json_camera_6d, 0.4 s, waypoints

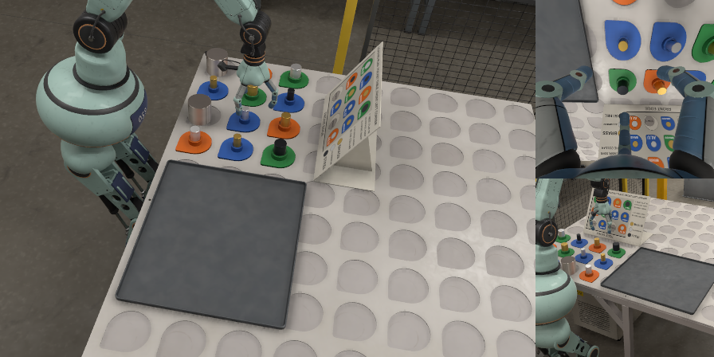R -48 -230 1677, -6 67 74, 61 -56 56, 100, tips 0 -58 146, 50 29 146, -50 29 146. Base. Camera 1292, 7 -67 -74
{"arm": {"position": [-0.048, -0.230, 1.677], "rotation": [-0.791, -0.485, 0.372, 0.608, -0.561, 0.561], "gripper": 0.100, "thumb": [0.000, -0.058, 0.146], "index": [0.050, 0.029, 0.146], "middle": [-0.050, 0.029, 0.146]}, "base": [0.000, 0.000, 0.000]}

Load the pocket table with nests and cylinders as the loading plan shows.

{"arm": {"position": [-0.064, -0.246, 1.665], "rotation": [-0.793, -0.480, 0.375, 0.607, -0.567, 0.557], "gripper": 0.101, "thumb": [0.000, -0.058, 0.146], "index": [0.050, 0.029, 0.146], "middle": [-0.051, 0.030, 0.146]}, "base": [0.000, 0.000, 0.000]}
